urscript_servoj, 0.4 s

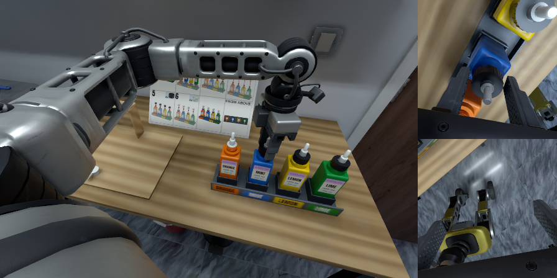R joints 148 48 -101 101 136 -113 60, 310 -211 444, 0 0 -100, 0 -100 0, 110. L joints 91 35 -87 100 -89 93 -165, 446 128 155, 0 1 -100, -76 -65 0, 44. Torso joints 482. Base. Head 37 42. Camera 107 50 472, 59 45 -67, 60 -80 0
servoj([2.5846, 0.8297, -1.7615, 1.7679, 2.3755, -1.9736, 1.0433]) # right
rq_move(0) # right
servoj([1.5808, 0.6144, -1.5237, 1.7377, -1.5534, 1.6299, -2.8819]) # left
rq_move(154) # left
set_torso([0.482])
set_base([0.000, 0.000, 0.0000])
set_head([0.6455, 0.7346])

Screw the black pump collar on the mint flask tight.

servoj([1.5736, 0.6204, -1.5146, 1.7443, -1.5589, 1.6276, -2.1755]) # left
set_base([0.000, 0.000, -0.0001])
set_head([0.6430, 0.7327])
